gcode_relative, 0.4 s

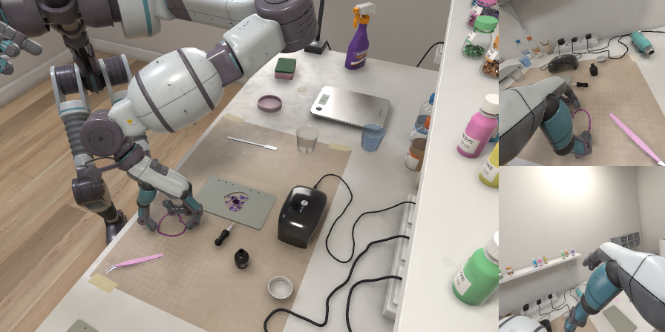R 612 -27 441, 29 76 -58, 92 -7 38, 119, tips 21 -14 152, 30 130 154, 6 130 155. L 660 124 10, 25 -10 -96, -31 -95 2, 38, tips 23 -18 143, 23 -99 144, 9 -54 93. Camera 1212 105 700, -67 25 -69, 35 94 0

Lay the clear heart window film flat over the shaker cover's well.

T2 G91 G1 X0.0 Y0.0 Z0.0 A0.0 B0.0 C0.0 S31.6
T2 M100 (thumb) 0.3 -5.0 -2.4
T2 M100 (index) 1.1 5.5 -3.0
T2 M100 (middle) 0.0 0.0 -2.5
